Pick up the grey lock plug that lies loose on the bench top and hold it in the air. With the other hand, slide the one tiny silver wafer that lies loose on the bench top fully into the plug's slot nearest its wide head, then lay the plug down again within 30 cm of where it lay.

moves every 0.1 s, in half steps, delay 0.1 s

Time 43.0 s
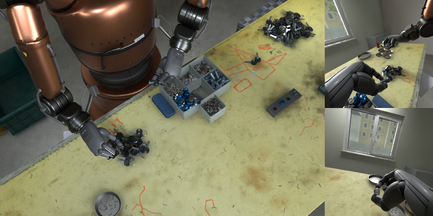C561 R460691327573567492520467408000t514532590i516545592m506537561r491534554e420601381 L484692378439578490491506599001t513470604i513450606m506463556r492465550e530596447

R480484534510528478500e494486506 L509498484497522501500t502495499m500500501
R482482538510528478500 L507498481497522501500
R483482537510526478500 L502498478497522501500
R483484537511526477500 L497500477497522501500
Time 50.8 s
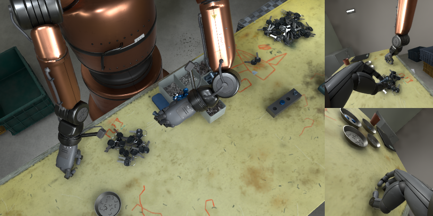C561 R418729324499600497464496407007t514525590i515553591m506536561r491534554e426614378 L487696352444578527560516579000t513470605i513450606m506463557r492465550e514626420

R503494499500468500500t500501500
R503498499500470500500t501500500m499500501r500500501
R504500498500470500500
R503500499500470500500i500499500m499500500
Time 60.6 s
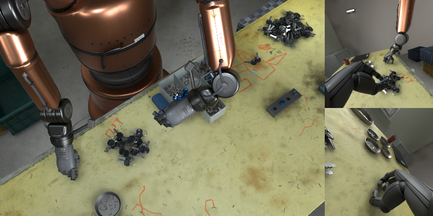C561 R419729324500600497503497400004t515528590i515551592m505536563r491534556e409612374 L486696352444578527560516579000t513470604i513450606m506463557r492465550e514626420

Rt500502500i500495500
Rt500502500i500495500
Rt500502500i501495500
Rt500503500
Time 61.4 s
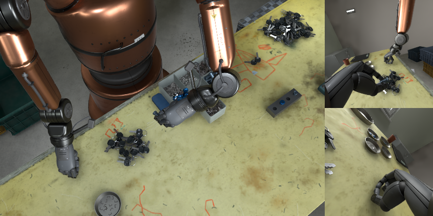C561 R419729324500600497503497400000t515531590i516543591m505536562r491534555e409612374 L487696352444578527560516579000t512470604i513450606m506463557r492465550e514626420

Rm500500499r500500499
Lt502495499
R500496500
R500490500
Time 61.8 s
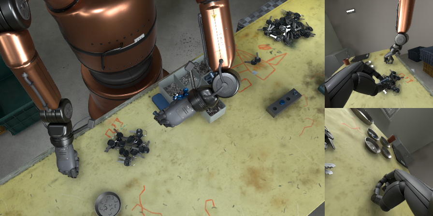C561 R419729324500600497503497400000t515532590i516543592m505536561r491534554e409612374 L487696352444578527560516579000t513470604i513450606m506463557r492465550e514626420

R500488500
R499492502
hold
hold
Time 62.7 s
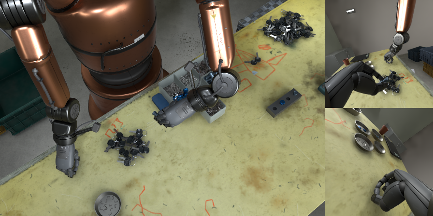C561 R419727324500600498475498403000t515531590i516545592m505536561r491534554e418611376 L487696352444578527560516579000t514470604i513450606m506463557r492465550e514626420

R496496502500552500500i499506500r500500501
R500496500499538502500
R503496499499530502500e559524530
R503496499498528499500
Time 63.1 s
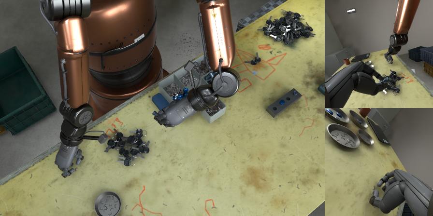C561 R419727324500600498444498418006t515526590i515553592m505536562r491534555e440616385 L487696352444578527559516579000t514470604i513450606m506463557r492465550e514626420

R499500502498528499500
R498500503500534500500 Lt500495499
R501498503501552498500
R501496503501566498500
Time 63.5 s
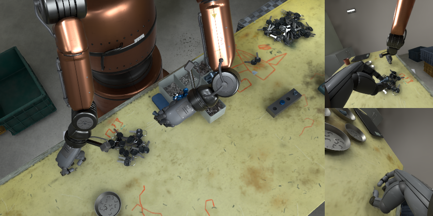C561 R419726324500600497425498434006t515526590i515553592m505536562r491534556e438616383 L487696352444578526559516579000t513470605i513450606m506463557r492465550e514626420

R500496504501572498500
R501498505501572498500
R501498505501572498500
R501496503501560498500
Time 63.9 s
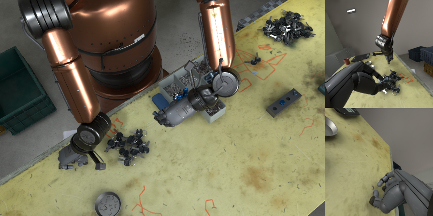C561 R420726325500600497402500482006t515526590i515553592m505536562r491534556e429620378 L487696352444578526559516579000t513469605i513450606m506463557r492465550e514626420

R499498502500532500500
L499500502
hold
hold
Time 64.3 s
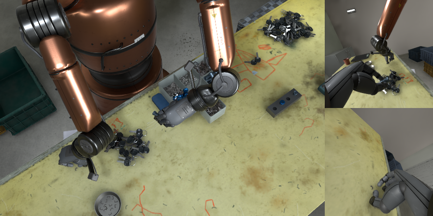C561 R420726325500600498400500504006t515526590i515553592m505536562r491534556e427625376 L486696352444578527559516579000t513469605i513450606m506463557r492465550e514626420

R498504499502500501500
R498508496503500502500
R498512496502500504500
R497512498502500504500e507522500
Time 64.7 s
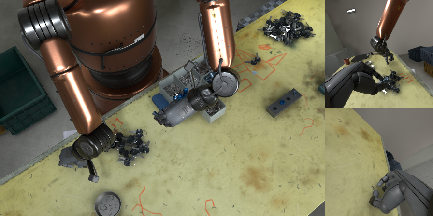C561 R419727325499600499400499504006t515526590i515553592m505536562r491534556e427626375 L486696352444578526559516579000t513469605i513450606m506463557r492465550e514626420

R496512500e504516500
R497510501e502508501
hold
R500502500
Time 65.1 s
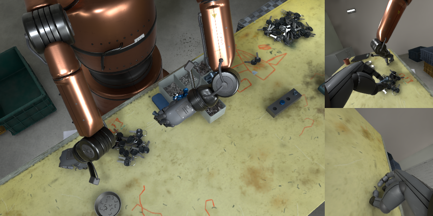C561 R419729324497600500400497504006t515526590i515552591m505536562r491534556e427630375 L486696352444578526559516579000t513469605i513450606m506463557r492465550e514626420

Rt500500501
hold
Rt500504501i500497501
Rt500502499i500498499
R499504502t501504498i501496498m500500498r500500498
Rt501506497i501494497m500500497
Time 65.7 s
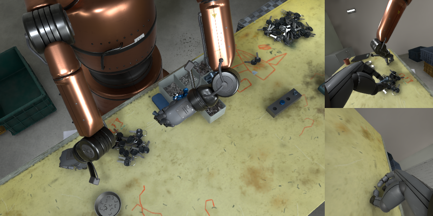C561 R419729324497600500400497504003t515528590i515551591m505536562r491534556e428630375 L486696352444578526559516579000t513469605i513450606m506463557r492465550e514626420

Rr500500497
Rm500500497
Rt500503500i500498500m500500497r500500498
Rt499496503i499503503m500500502r500500503
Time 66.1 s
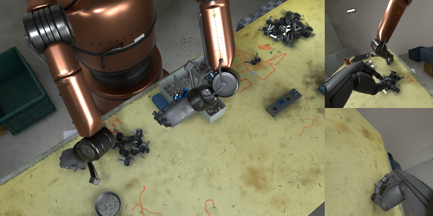C561 R419730324497600500400497504000t516534588i516546589m505536558r491534553e428630375 L486696352444578526559516579000t513469605i513450606m506463557r492465550e514626420

Rt499496503i499504504m500500503
Rt499495503i499505504
Ri499505503m500500502
Rt499497502m500500502
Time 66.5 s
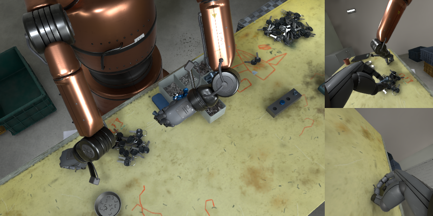C561 R419729324497600500400497504000t515531590i516547591m505536560r491534555e428630375 L486696352444578526559516579000t513469605i513450606m506463557r492465550e514626420

hold
Rt499497502m500501501
Ri499503502
Rt500498501
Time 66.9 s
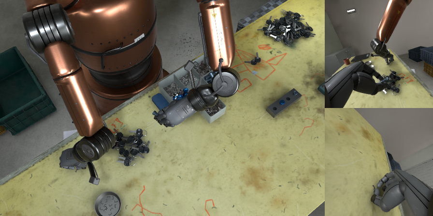C561 R419729324497600500400497504000t514530591i515549592m505536562r491534556e428630375 L486696352444578526559516579000t513469605i513450606m506463557r492465550e514626420

R499504502
R499500502
R499490502
R499486502t501500500
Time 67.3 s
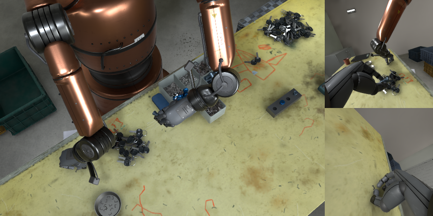C561 R419729324497600500400498504002t514529591i515550593m505537562r491534556e427630375 L486696352444578526559516579000t513469605i513450606m506463557r492465550e514626420

R500490500t500501499i500499499
Ri500498498
hold
Rt500501500i500498499
R500500500500502500500t500497500i500502500
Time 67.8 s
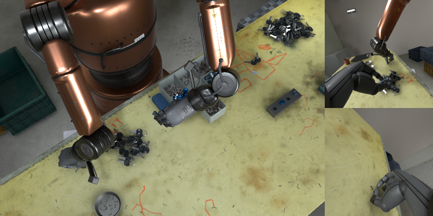C561 R419727324498600500400498504002t514529591i515550592m505537562r491534556e427628376 L486696352444578526559516579000t513469605i513450606m506463557r492465550e514626420

R503500499500508500500
R504500498500512500500
R503502495500514500500e487520495
R503504495500514500500
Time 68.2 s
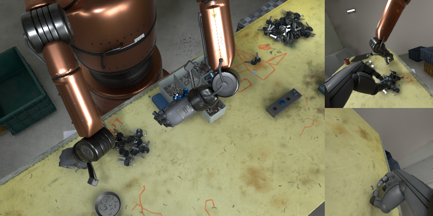C561 R419727324498600500400498509005t514527591i515552592m505537562r491534556e427630375 L486696352444578526559516579000t513469605i513450606m506463557r492465550e514626420

R501510494500512500500
R502512497500510500500
hold
hold
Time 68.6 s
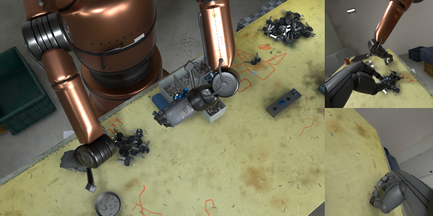C561 R419729323497600500402497518006t514526590i515552592m505537562r491534556e425636374 L486696352444578526559516579000t513469605i513450606m506463557r492465550e514626420

R499502502
hold
Rt500506500i500495500
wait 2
Rt500503500i500495500
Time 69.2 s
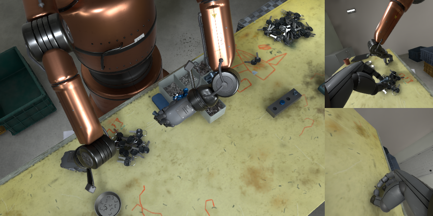C561 R420729323498600500402498519000t514530590i515549591m505537562r491534556e425636374 L486696352444578526559516579000t513469605i513450606m506463557r492465550e514626420

hold
Rt500502500i500496500
Rt500499499i500500499r500500499
Rm500500499
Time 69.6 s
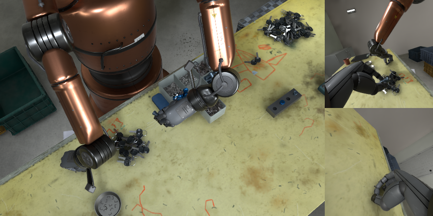C561 R419729323497600500402497519000t514532591i516546592m505537562r491534556e425636374 L486696352444578526559516579000t513469605i513450606m506463557r492465550e514626420

hold
Rt500501500i500499500r500500499
Rm500500499
hold
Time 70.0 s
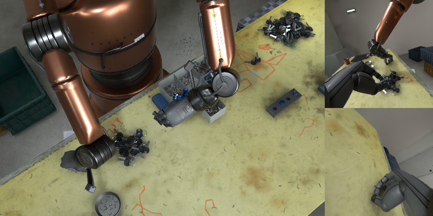C561 R420729323498600500402498519000t514532590i516546591m505537561r491534554e425636374 L486696352444578526559516579000t513469605i513450606m506463557r492465550e514626420

hold
R500494500
R500486500
R500480500
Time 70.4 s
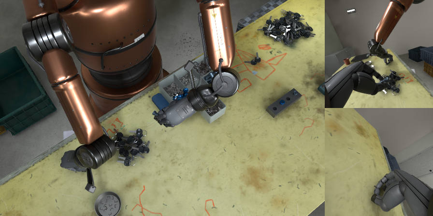C561 R420729323498600500402498519000t514532590i516546591m505537561r491534554e425635374 L486696352444578526559516579000t513469605i513450606m506463557r492465550e514626420

R500480500
R500488500
hold
hold
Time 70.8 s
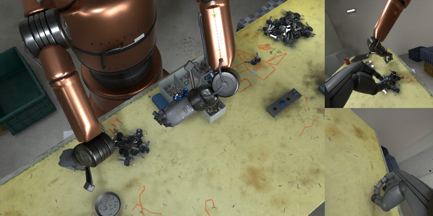C561 R420725323498600500402498519000t514532590i516546591m505537561r491534554e425632374 L486696352444578526559516579000t513469605i513450606m506463557r492465550e514626420

R499456502503510490500e466460494
R501416503506520478500
R506416506506524474500e440432492 L499498502499500497500
R513436513508526475500e448452497
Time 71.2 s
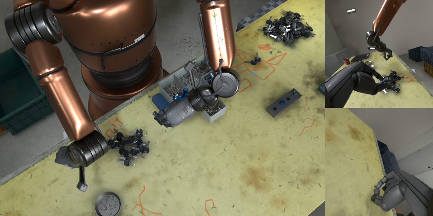C561 R420717323505600502403505526000t514532590i516546591m505537561r491534554e419624373 L486696352444578527559516579000t513469605i513450606m506463557r492465550e514626420

R520452517508526475500e451468497
R526460520509524473500e450474498
R526466520509524473500e452480499
R526468520508524475500e452484499 L500498500501500498500
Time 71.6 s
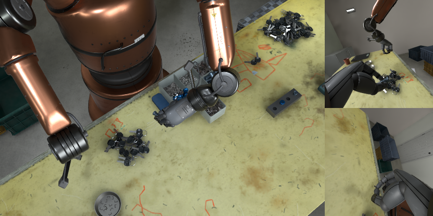C561 R425705327526596505413521544000t514532590i516546591m505537561r491534554e408616373 L487696352444579526559515579000t513469605i513450606m506463557r492465550e514625420

R525470521508524475500e449486500
R525470521508526475500e448488502
R526470520508526475500e449490505
R527468521506524474500e449490505
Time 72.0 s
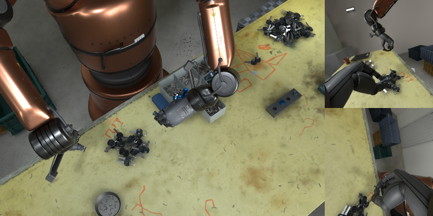C561 R431698331545589504428534561000t514532590i516546591m505537561r491534554e397612373 L487696352445579527559515579000t513469605i513450606m506463557r492465550e514625420

R526470522507524472500e445492507 L500498500501500498500
R525470521509524473500e447496508
R526470522508524475500e446500510 L497498501
R528470523508524475500e445502511
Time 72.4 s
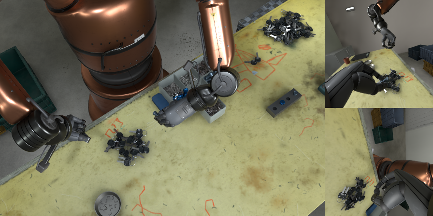C561 R437692336562578499448542574000t514532590i516546591m505537561r491534554e385611374 L487696352446579527560514579000t513469605i513450606m506463557r492465550e514625420

R528472523508524475500e445506511
R528474523506524474500e445510511 L500498500501502498500
R530480524507524472500e446516512 L500500500
R533484526509526473500e449524512
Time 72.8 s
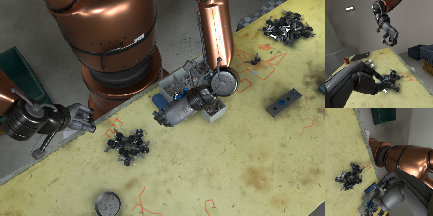C561 R444685340575565489472546584000t514532590i516546591m505537561r491534554e373612377 L486696352446580528560513579000t513469605i513450606m506463557r492465550e513625420

R535488527508526475500e449532512
R534492529508524475500e452538511
R536496530506524474500e457546510 L500498500501500498500
R537500528506524474500e459554511
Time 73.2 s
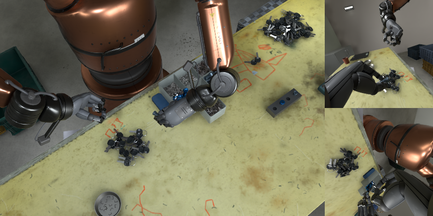C561 R452682346583551478497544590000t514532590i516546591m505537561r491534554e362618379 L486696352446580528560513579000t513469605i513450606m506463557r492465550e513625420

R537502528508524475500e463558511
R537500531508524475500e464564514
R537502531506524474500e469570514
R538502529507524472500e479572513 L499500502501500498500
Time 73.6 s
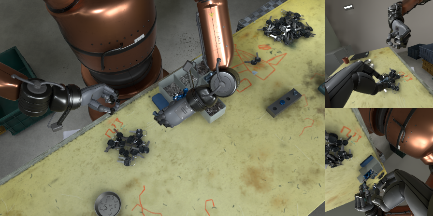C561 R460682352586536464522537590000t514532590i516546591m505537561r491534554e354630382 L487696352447580528560512579000t513469605i513450606m506463557r492465550e513625420

R538502529508524475500e482572515
R538502529508524475500e489574515
R538500529506524474500e495576516
R537502528507524476500e502566513
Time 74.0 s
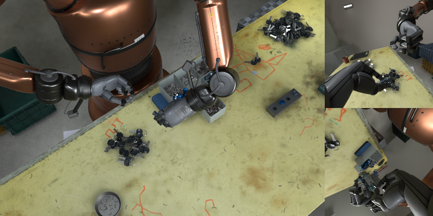C561 R469682358584521450545525586000t514532590i516546591m505537561r491534554e351646385 L486696352448580529561511579000t513469605i513450606m506463557r492465550e513624419

R524500519504514486500e505540508
R508500507e502518504
Re499504502
R499500502501500498500
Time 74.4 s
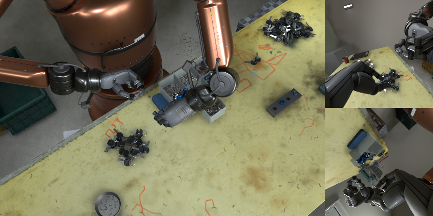C561 R474682361580513441557517581000t514532590i516546591m505537561r491534554e351656387 L486696352448580529561511579000t513469605i513450606m506463557r492465550e513624419

hold
hold
R509510493499500502500
R518520485496502502500
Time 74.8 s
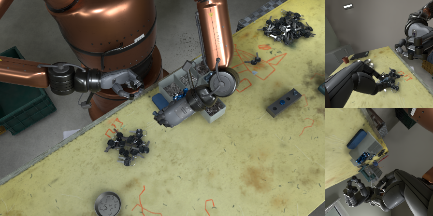C561 R474682362580512441557516581000t514532590i516546591m505537561r491534554e351657387 L486696352448580529561511579000t513469605i513450606m506463557r492465550e513624419

R523524481
R522524483497502501500
R522524483 L500498500
R522524483499502502500
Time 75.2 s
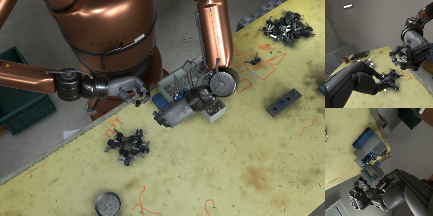C561 R478687358579512440558518580000t514532590i516546591m505537561r491534554e356660385 L486696352448580529561511579000t513469605i513450606m506463557r492465550e513624419

R519526483499502502500
R517526487
R510516492
R504504498
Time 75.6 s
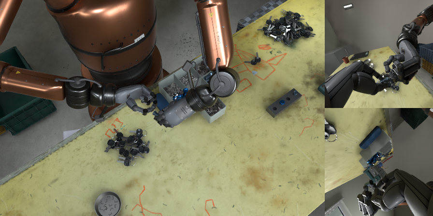C561 R483693354578512439558519579000t514532590i516546591m505537561r491534554e361665384 L487696352448580529561511579000t513469605i513450606m506463557r492465550e513624419

hold
R500498500499500502500
hold
hold
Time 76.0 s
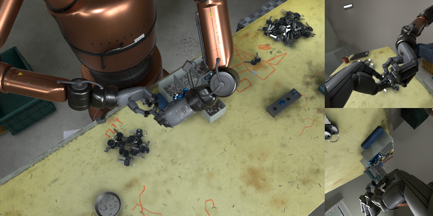C561 R483693354578512439558520579000t514532590i516546591m505537561r491534554e362665383 L486696352448580529561511579000t513469605i513450606m506463557r492465550e513624419

R499498502
R499496502499500497500
R502496501496500495500
R503498499494500494500
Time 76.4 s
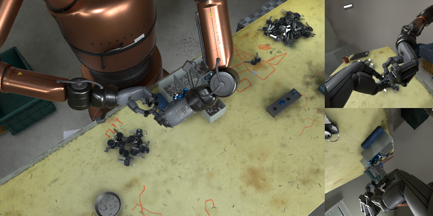C561 R483693354579512439558520579000t514532590i516546591m505537561r491534554e362665384 L486696352448580529561511579000t513469605i513450606m506463557r492465550e513624419

R503500499493498491500
R503500499493498489500
R502502501494498487500
R500502500495496488500
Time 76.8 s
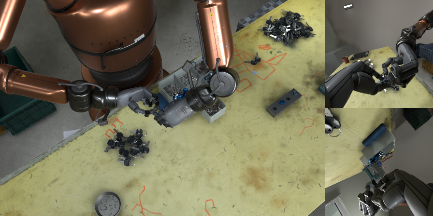C561 R484693354580503440559520579000t514532590i516546591m505537561r491534554e362676389 L486696352448580529561511579000t513469605i513450606m506463557r492465550e513624419

R500502500497498494500
hold
hold
hold
